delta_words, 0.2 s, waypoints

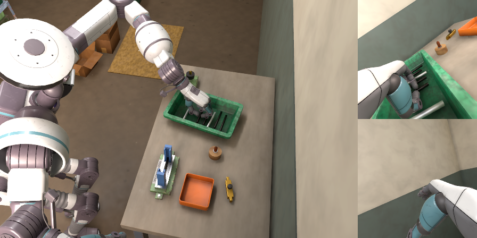R -119 794 221, 83 53 17, 40 -35 -85, 119, tips 21 -14 152, 30 130 154, 6 130 155. L 100 1118 927, 16 99 -6, -91 17 37, 0, tips 24 -45 132, 27 -72 135, 9 -54 93. Base. Camera 1122, 0 78 63, 100 0 0

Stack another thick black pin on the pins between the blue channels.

R right 1 L right 1 down 3 tipaway 1 tipleft 1t500498501i500504501m500500499 B500500500
